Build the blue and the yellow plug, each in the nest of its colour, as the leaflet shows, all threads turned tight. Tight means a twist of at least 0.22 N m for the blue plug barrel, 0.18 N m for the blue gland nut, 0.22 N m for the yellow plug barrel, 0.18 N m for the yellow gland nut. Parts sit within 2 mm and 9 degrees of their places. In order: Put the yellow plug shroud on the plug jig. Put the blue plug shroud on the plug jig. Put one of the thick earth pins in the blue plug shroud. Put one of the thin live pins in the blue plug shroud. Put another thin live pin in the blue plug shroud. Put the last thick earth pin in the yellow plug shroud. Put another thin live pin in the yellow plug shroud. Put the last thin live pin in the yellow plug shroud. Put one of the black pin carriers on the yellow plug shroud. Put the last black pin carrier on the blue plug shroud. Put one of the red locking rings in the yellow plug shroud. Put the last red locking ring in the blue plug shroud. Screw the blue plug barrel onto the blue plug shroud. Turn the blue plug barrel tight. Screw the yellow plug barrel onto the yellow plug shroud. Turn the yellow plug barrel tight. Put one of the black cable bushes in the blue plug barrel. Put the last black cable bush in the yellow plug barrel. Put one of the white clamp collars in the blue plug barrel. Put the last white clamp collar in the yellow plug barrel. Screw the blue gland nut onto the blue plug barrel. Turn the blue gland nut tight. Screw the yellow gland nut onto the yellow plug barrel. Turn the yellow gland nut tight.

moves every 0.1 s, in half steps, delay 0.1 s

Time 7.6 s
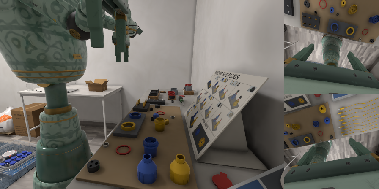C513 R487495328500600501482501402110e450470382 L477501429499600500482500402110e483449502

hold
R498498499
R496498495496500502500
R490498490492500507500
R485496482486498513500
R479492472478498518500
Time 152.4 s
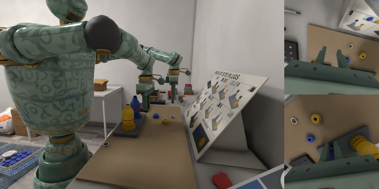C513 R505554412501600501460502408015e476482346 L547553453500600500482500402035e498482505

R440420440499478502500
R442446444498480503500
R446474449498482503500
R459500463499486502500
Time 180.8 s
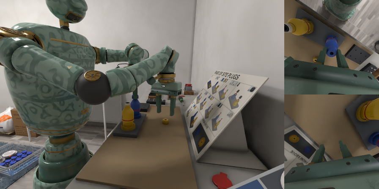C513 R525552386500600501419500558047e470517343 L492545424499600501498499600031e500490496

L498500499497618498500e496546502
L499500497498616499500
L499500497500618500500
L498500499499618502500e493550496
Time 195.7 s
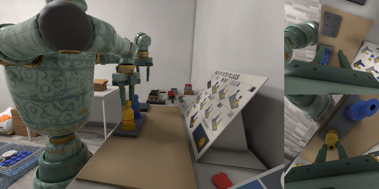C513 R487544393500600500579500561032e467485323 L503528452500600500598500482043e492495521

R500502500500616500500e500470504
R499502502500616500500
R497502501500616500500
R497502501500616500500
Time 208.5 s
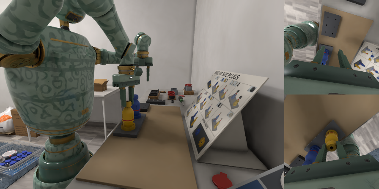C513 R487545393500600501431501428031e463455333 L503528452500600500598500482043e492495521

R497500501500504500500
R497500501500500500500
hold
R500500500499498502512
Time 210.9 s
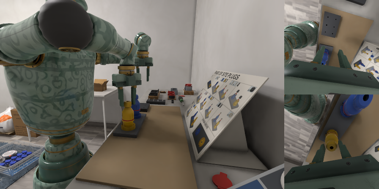C513 R487545393500600501578500563043e467484323 L503528452500600500598500482043e492495521

R497500501500384500500
R499500502501386498500
R500500500501384498500
R500500500498384499500
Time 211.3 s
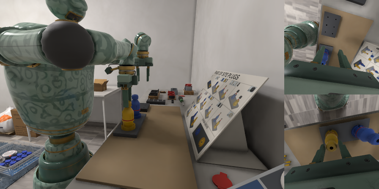C513 R486545394500600501503499600043e467493323 L503528452500600500598500482043e492495521

R500500500498386499500e501542507
R499500502500394500460
R498500499500434500460
R498498499500476500468
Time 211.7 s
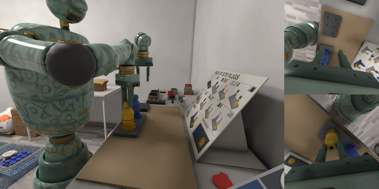C513 R487545393500600501430499572032e466502324 L503528452500600500598500482043e492495521

hold
R498500499500508500500
R498500499500546500500
R497500501500588500500
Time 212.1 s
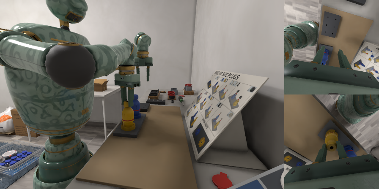C513 R487545393500600501432499573031e466503324 L503528452500600500598500482043e492495521

R497500501500608500500e502464497
R498500499499612502500
R500500500499612502500
R500500500500612500500
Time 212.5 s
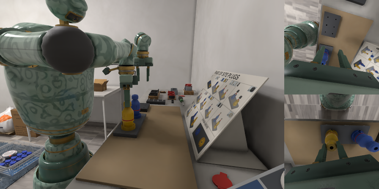C513 R487545393500600501505499600031e466495323 L503528452500600500598500482043e492495521

R497500501500610500500
R497500501500610500500e500468500
R497500501500612500500
R497500501500610500500
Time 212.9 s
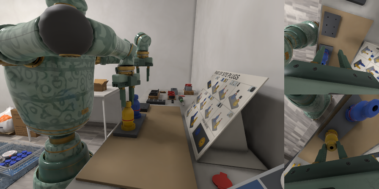C513 R487545393501600501577499564031e467487323 L503528452500600500598500482043e492495521

R498500499502612501500
R500500500501612503500
R500500500501610503500
R497500501500612500500
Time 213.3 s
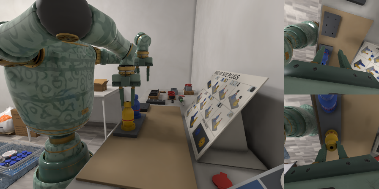C513 R487545393500600501599500486031e466479324 L503528452500600500598500482043e492495521

R497500501500612500500
R500500500499612502500
R500498500499612502500
R498498499500604500500
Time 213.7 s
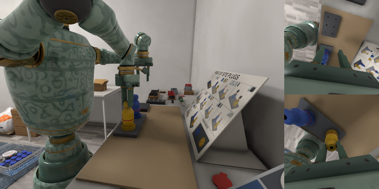C513 R487545393500600500556500417031e466470326 L503528452500600500598500482043e492495521

R497498501500564500500
R500498500500524500500
hold
hold
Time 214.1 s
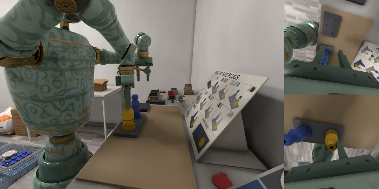C513 R487545393500600500520500402031e465465329 L503528452500600500598500482043e492495521

R499498502500522500500e501500498
R499498502500546500500
R499498502500554500500
R497498501501554498500
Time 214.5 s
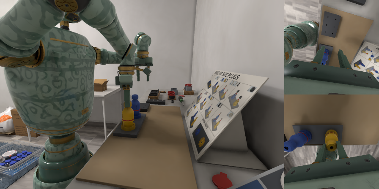C513 R487545393500600500499500400031e465464329 L503528452500600500598500482043e492495521

R498498499501556498500
R500498500502558501500
R500498500502556501500
R500498500500556500500
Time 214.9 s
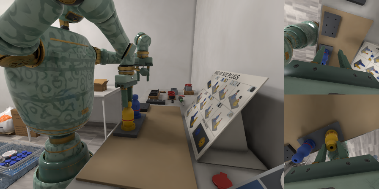C513 R487545393500600501460500408033e464460331 L503528452500600500598500482043e492495521

R497498501500556500500
R497498501500552500500
R497498501500534500500
R500498500
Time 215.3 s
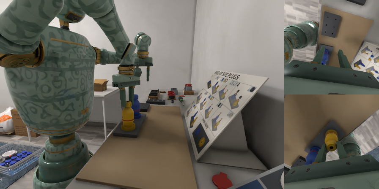C513 R486545393500600500430500428032e464456333 L503528452500600500598500482043e492495521

hold
hold
R500498500501502498511
hold
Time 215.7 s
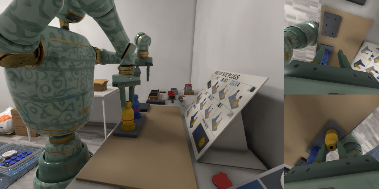C513 R486545393500600501429500430032e464455334 L503528452500600500598500482043e492495521

hold
hold
R498492499
R498476499
R499452490
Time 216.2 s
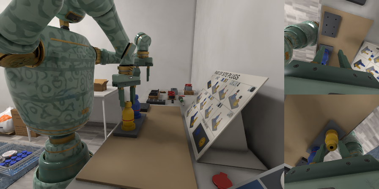C513 R486545393500600501428501430043e463455333 L503528452500600500598500482043e492495521

R499426474
R497424448
R495442419
R495466403499500502500
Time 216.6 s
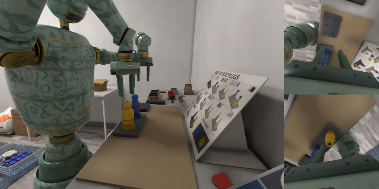C513 R486531387501600501428501430043e455448327 L503528452500600500598500482043e492495521

R497486397
R497498413
R498502439
R498500467
